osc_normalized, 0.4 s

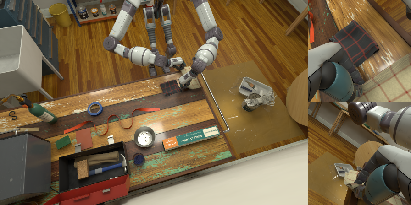R 612 -25 41, 2 34 -94, 0 94 34, 0, tips 20 52 152, 29 69 154, 6 69 152. L 787 -22 38, 1 34 -94, 0 94 34, 0, tips 14 -52 151, 27 -64 155, 5 -69 155. Base. Camera 1421 -489 1192, -43 13 -90, 28 96 0

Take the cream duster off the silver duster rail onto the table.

[0.000, -0.066, -0.045, 0.045, 0.001, 0.000, 1.00, 0.000, 0.000, 0.000, 0.000, 0.000, 0.000, 0.000, 0.000, 0.000, -0.006, -0.068, -0.044, 0.042, -0.001, 0.000, 1.00, 0.000, 0.000, 0.000, 0.000, 0.000, 0.000, 0.000, 0.000, 0.000, 0.000, 0.000, 0.000]
